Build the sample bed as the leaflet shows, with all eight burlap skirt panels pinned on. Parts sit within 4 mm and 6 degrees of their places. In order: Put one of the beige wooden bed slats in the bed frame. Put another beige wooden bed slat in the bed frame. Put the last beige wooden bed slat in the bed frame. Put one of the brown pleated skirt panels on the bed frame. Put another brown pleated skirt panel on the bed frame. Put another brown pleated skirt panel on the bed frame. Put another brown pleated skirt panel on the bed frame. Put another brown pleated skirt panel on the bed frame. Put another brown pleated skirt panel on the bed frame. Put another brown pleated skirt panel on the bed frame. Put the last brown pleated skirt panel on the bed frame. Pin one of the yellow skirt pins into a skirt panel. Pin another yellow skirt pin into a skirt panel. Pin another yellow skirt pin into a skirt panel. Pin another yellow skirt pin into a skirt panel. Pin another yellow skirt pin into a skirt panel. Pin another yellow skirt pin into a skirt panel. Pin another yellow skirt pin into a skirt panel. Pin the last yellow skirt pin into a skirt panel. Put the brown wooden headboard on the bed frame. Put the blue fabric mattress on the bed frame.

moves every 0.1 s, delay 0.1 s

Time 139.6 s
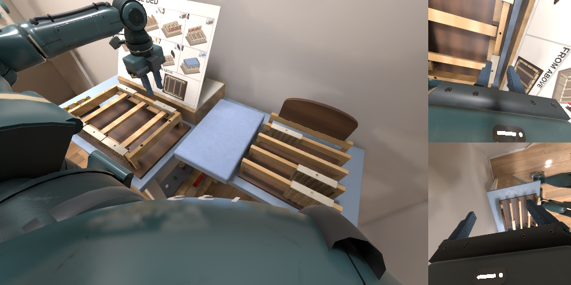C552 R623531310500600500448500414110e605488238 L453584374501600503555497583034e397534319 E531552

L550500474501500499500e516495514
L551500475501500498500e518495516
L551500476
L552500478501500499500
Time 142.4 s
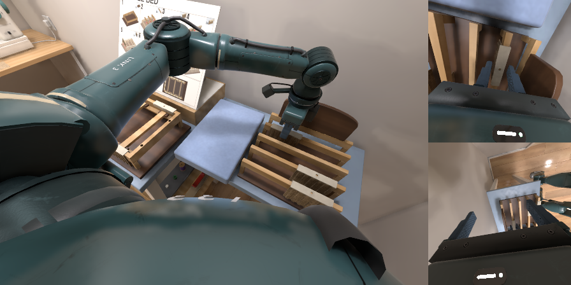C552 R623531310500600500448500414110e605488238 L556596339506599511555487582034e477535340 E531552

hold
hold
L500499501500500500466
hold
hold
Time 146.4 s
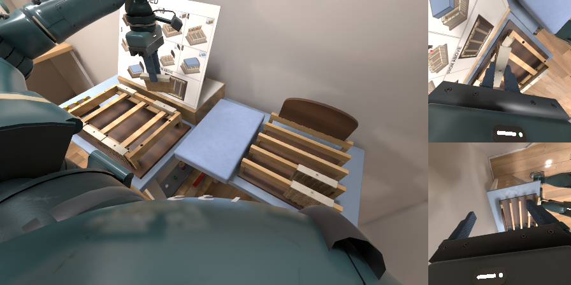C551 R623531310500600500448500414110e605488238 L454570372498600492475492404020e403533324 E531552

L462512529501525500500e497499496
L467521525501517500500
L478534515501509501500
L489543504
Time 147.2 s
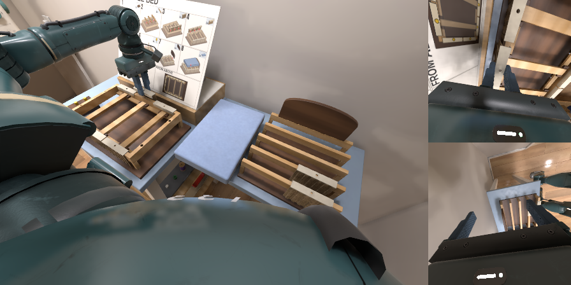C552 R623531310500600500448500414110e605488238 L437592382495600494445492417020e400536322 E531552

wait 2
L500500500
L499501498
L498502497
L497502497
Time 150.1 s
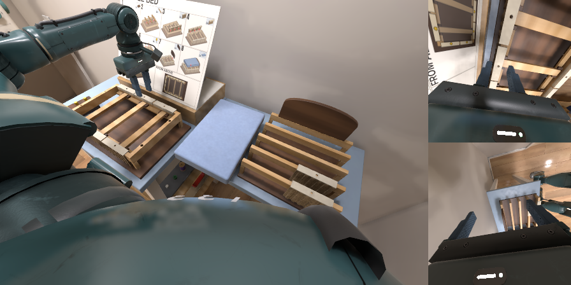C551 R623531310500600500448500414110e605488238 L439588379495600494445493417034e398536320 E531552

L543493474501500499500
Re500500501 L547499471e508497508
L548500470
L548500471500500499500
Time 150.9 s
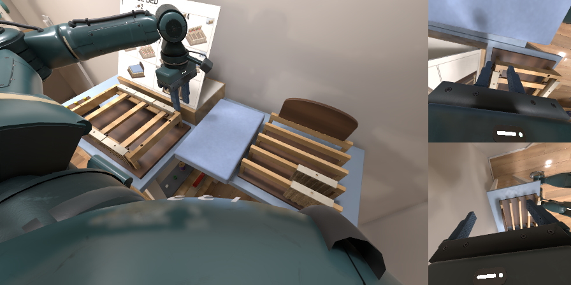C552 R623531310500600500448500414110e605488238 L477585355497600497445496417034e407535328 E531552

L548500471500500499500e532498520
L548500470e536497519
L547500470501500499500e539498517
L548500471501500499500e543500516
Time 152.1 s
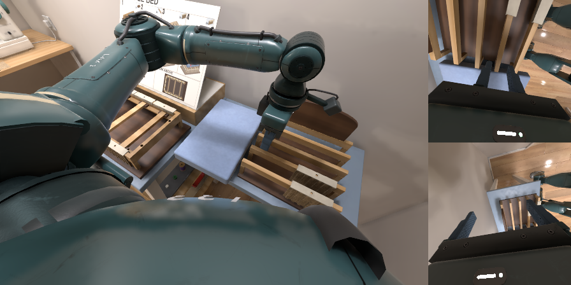C552 R623531310500600500448500414110e605488238 L537585318499600500445500417034e464535343 E531552

L547500470
L546502470e549498480
L544505472e545499479
L532511480
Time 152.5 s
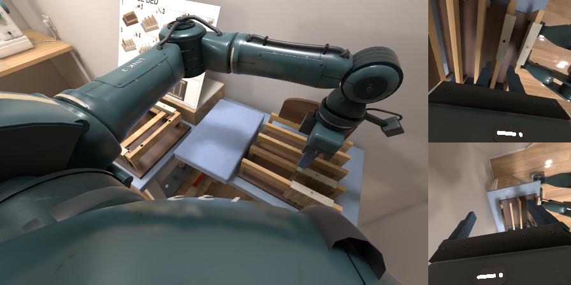C551 R623531310500600500448500414110e605488238 L557586306499600502445501417034e486535337 E531552

L519516488
L508512495
L503505499
hold
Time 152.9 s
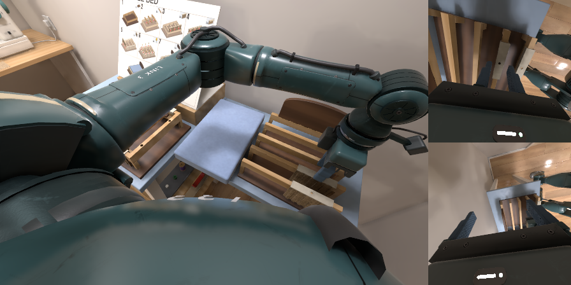C552 R623531310500600500448500414110e605488238 L565590301500600502445501417034e496537331 E531552

hold
L500506500
L500513499
L500516499
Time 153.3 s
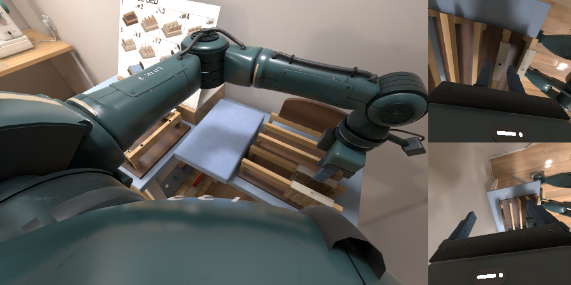C551 R623531310500600500448500414110e605488238 L565592301500600502445501417034e496537331 E531552

L500514499
L500509500
hold
hold
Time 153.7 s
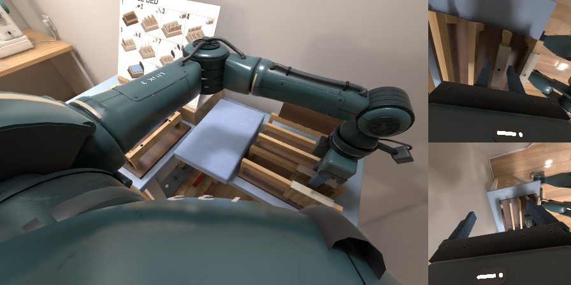C552 R623531310500600500448500414110e605488238 L565597301500600502444501417034e496540331 E531552

L500500500
L500500500500500500466
hold
hold
hold
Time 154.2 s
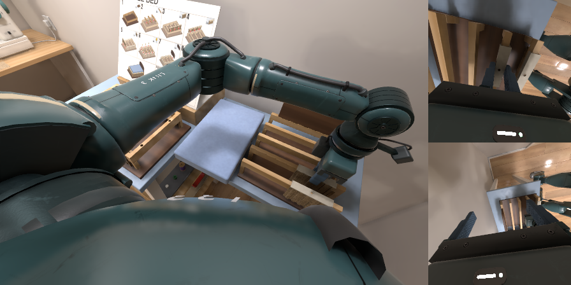C551 R623531310500600500448500414110e605488238 L565597301500600502444501417020e496540331 E531552

hold
hold
L500487499
L499472499
L498459498
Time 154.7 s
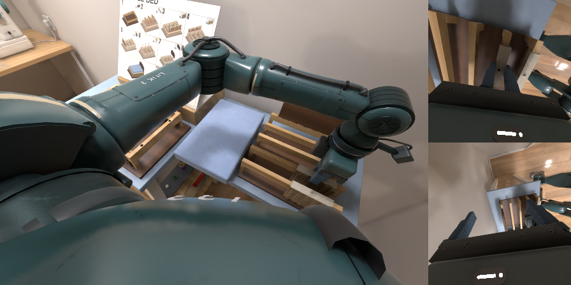C552 R623531310500600500448500414110e605488238 L565595301500600502444501417020e496540331 E531552

L496455498e498474501
L487462504500499500500
L475474512500497500500
L462487521500491500500
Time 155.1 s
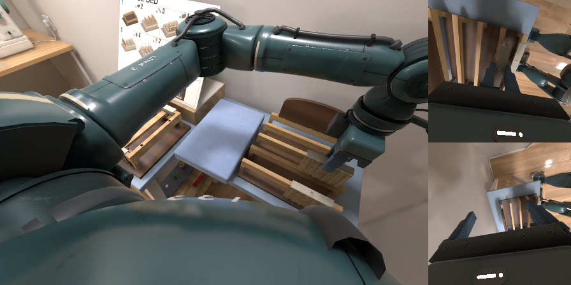C551 R623531310500600500448500414110e605488238 L562578301500600502445502417020e494530332 E531552

L455495525500484500500
L452499526500476501500
L453500526500470501500e451498514
L456501524500467501500
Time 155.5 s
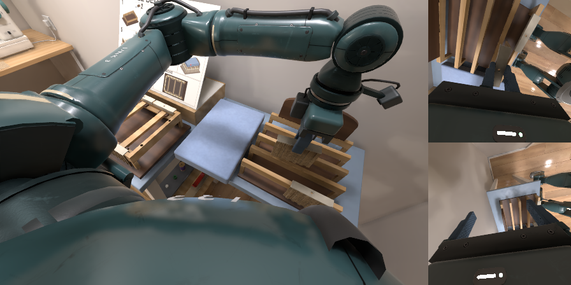C552 R623531310500600500448500414110e605488238 L545575310500600502464502407020e476530340 E531552

L460501522500466501500
L462501520499465501500
L463500520499464501500
L462500520500464501500
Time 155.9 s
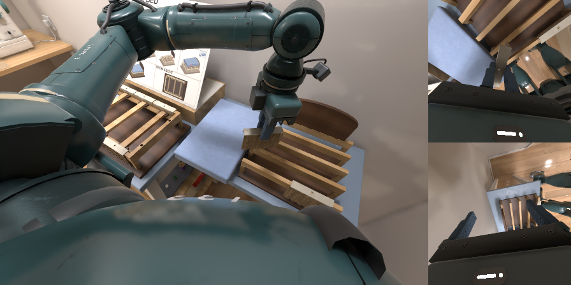C552 R623531310500600500448500414110e605488238 L527575319499600501513501401020e456530343 E531552

L463500520500465501500
L463500520500465501500e457499494
L463500520500465501500e459497491
L463500520500465501500
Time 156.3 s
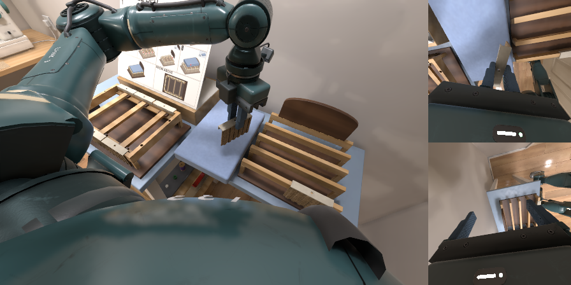C552 R623531310500600500448500414110e605488238 L511575328499600500560501420020e438530342 E531552

L463500520500465500500
L463499520500465500500
L463500520500465500500
L463500520500465501500
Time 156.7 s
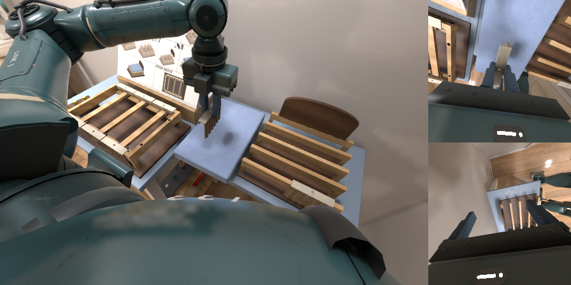C552 R623530310500600500448500414110e605488238 L496574336499600499592500461020e421530336 E531552

L462500520500465501500
L463500520500465501500e469500480
L463500521500465500500
L463500521501465500500
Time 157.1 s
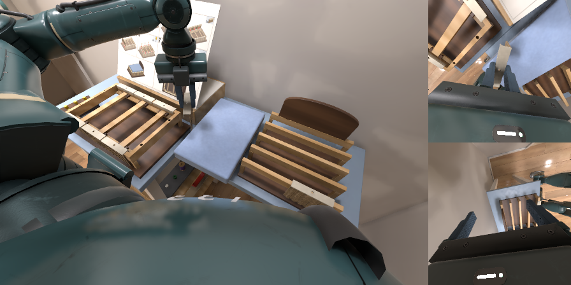C552 R623530310500600500448500414110e605488238 L480574345500600499599501511020e407531328 E531552

L463501520500465500500
L463500520500465501500
L463500520500465501500
L463499520501465500500
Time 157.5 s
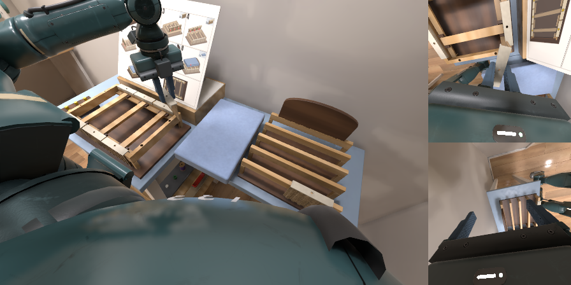C551 R623531310500600500448500414110e605488238 L465575353501600498581500559020e398533320 E531552

L463499520501466500500
L463500520500466500500
L462500520500465501500
L462500520500465501500
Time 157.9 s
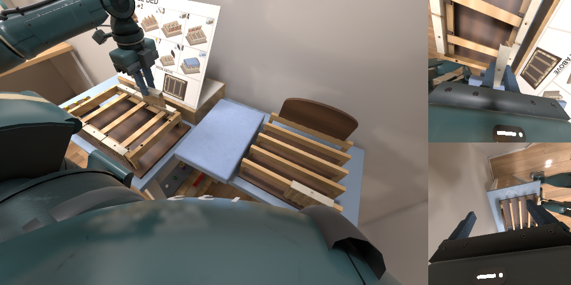C551 R623531310500600500448500414110e605488238 L449575362502600499542500591020e392534313 E531552

L463500520501465501500
L463500520501465500500
L463500520501465500500
L463500520500465500500
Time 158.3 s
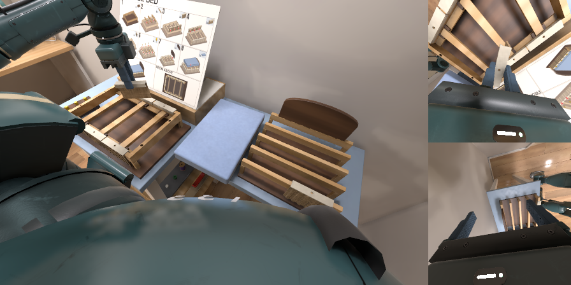C551 R623531310500600500448500414110e605488238 L433575370501600500492500600020e389534309 E531552

L463500520500465501500
L460500522500466501500
L457500524501467501500
L454500525501470501500
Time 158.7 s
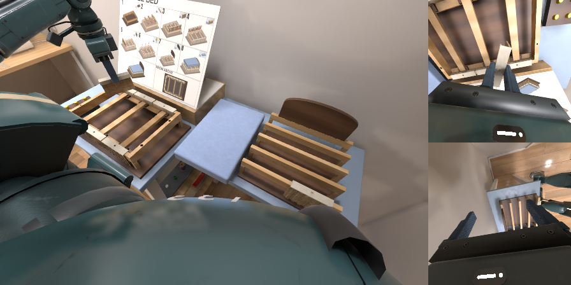C551 R623531310500600500448500414110e605488238 L417575379501600500444500583020e389534309 E531552

L453501525501476501500
L456505524500485500500
L463512521500492500500
L478524513
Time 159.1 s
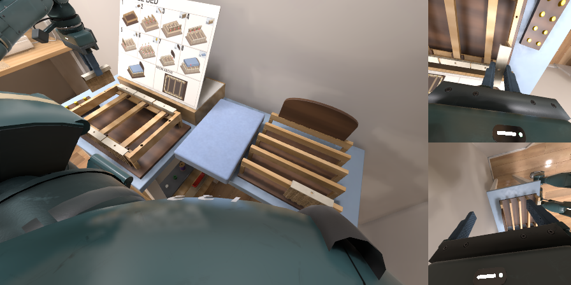C551 R623531310500600500448500414110e605488238 L398576389501600501418500558020e393534315 E531552

L493534504501500501500
L501535499
L503530498
L503518499
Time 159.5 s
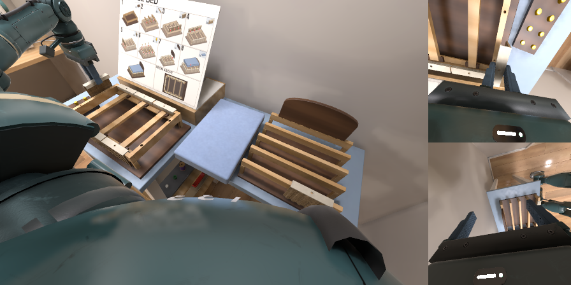C551 R623531310500600500448500414110e605488238 L392588392500600501417500555020e394536316 E531552

hold
hold
hold
hold
hold
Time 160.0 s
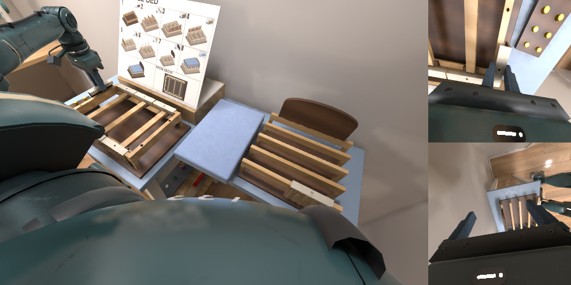C551 R623531310500600500448500414110e605488238 L393592392501600501417500556020e394536316 E531552

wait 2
L501500500
L502501500
L503502500500500501500
L503502499
L504502499
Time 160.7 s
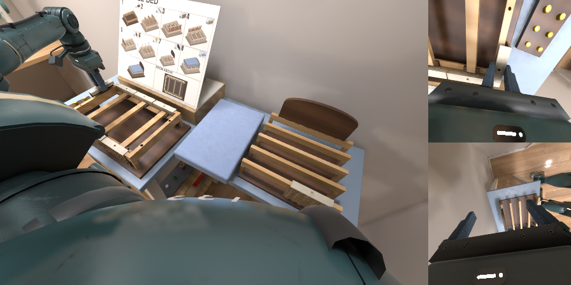C551 R623531310500600500448500414110e605488238 L394593392500600501417499556020e394536316 E531552

L503502499
L502503499
L501504499
L501505500
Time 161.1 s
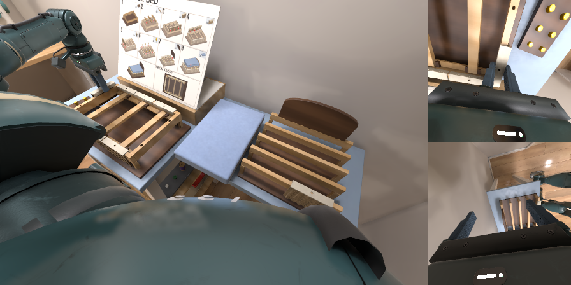C552 R623531310500600500448500414110e605488238 L395594391500600501417499556020e394536315 E531552

L500506500
L500506500
L500500500
hold
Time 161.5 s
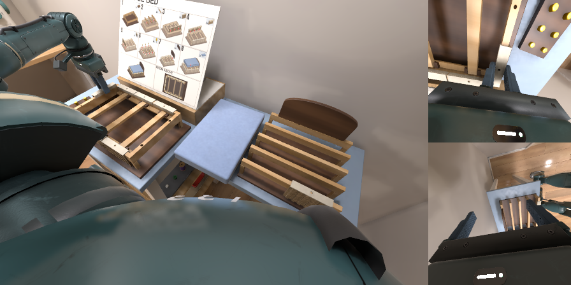C551 R623531310500600500448500414110e605488238 L395595392501600503417499555020e393536315 E531552

hold
hold
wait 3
L499500500500500501500
L499501499
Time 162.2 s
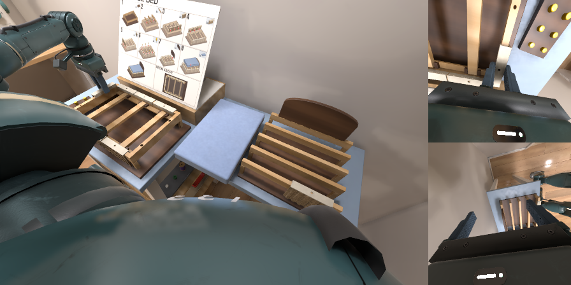C551 R623531310500600500448500414110e605488238 L395595391500600501417499556020e394536315 E531552

L499503499
L499505499
L499507499
L500500500
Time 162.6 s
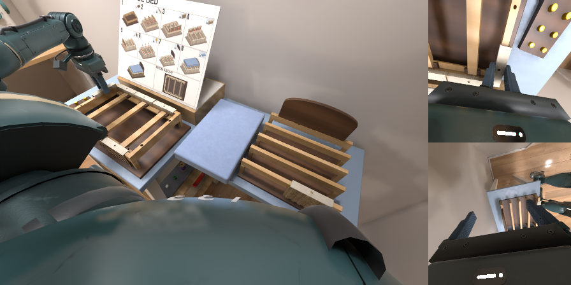C551 R623531310500600500448500414110e605488238 L395595392500600503417498555020e393536315 E531552

hold
L500499500
hold
hold
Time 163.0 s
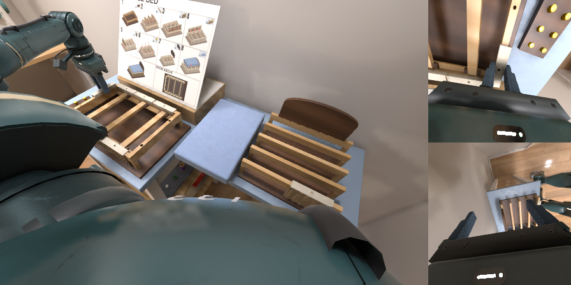C551 R623531310500600500448500414110e605488238 L395595391499600501417498556020e394536315 E531552

hold
L500499500
L500498500
L500497500
hold
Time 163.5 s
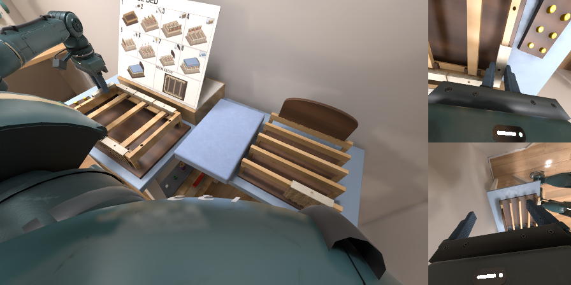C551 R623531310500600500448500414110e605488238 L395595391499600501417498556020e393536315 E531552

L499501499499499500500
L499503499
L500505500
L501505500
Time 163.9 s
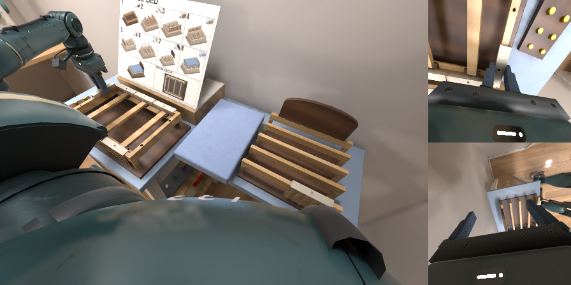C552 R623531310500600500448500414110e605488238 L395595391499600500416499555020e394536315 E531552

L500505500
L500505500
L500504500
hold
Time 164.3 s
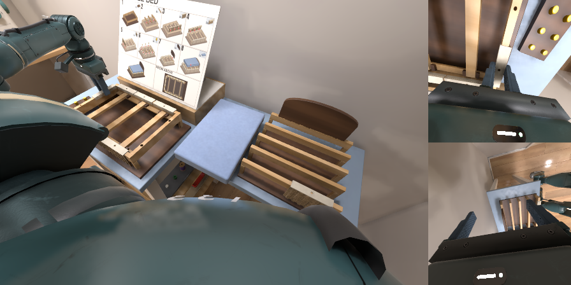C551 R623531310500600500448500414110e605488238 L395597391499600500416499555020e394537315 E531552

hold
L500500500
hold
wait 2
L500500500500500500514
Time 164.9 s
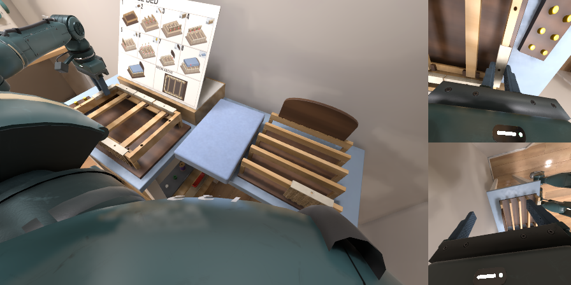C551 R623531310500600500448500414110e605488238 L395597391499600500416499555020e394537315 E531552

hold
hold
hold
hold
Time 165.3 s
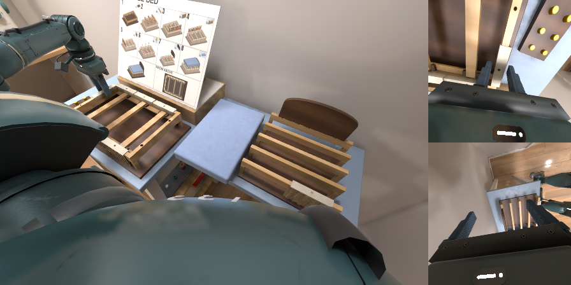C551 R623531310500600500448500414110e605488238 L395597391499600500416499555034e394537315 E531552

hold
L500489500
L502478499500501499500
L511473494501503499500
L522475487500505500500
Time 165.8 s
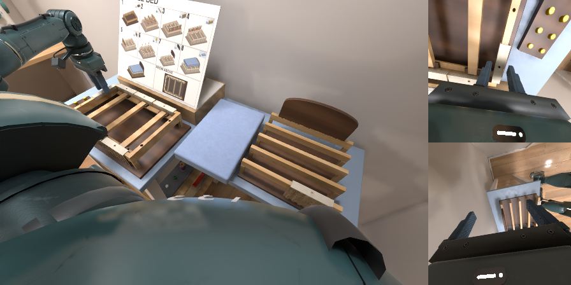C552 R623531310500600500448500414110e605488238 L395593391499600500417499555034e394536315 E531552

L534483479500511500500
L542491474500518500500
L544497473500526500500
L543499474499531500500
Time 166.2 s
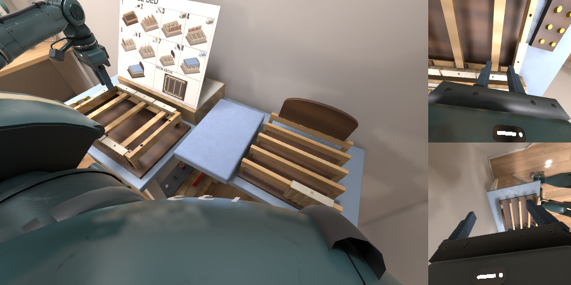C551 R623531310500600500448500414110e605488238 L408585383499600501426499568034e389534309 E531552

L540500475499534499500
L537501477499535499500
L535501478499534499500
L535500479499534500500
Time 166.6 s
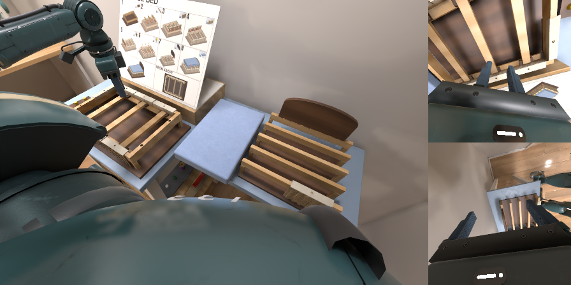C551 R623531310500600500448500414110e605488238 L424585372500600501465499594034e387534306 E531552

L535500479499534500500
L534500479499534499500
L534500478499534499500
L534500478499534499500
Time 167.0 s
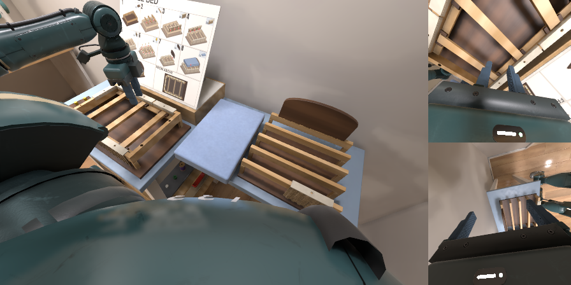C551 R623531310500600500448500414110e605488238 L439585363500600500514500599034e388534307 E531552

L535500479499534500500
L535500479500534500500
L535501479500534499500
L534501478499533499500
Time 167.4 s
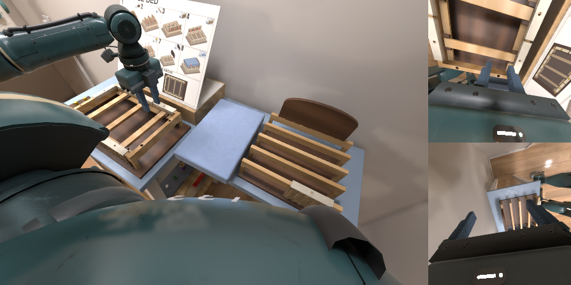C552 R623531310500600500448500414110e605488238 L454585354500600500560500580034e391535312 E531552

L534500478499533500500e515502519
Re500498499 L535500479499534500500e518501520
L535500479500534500500e520500522
L534500479500534500500e523504521
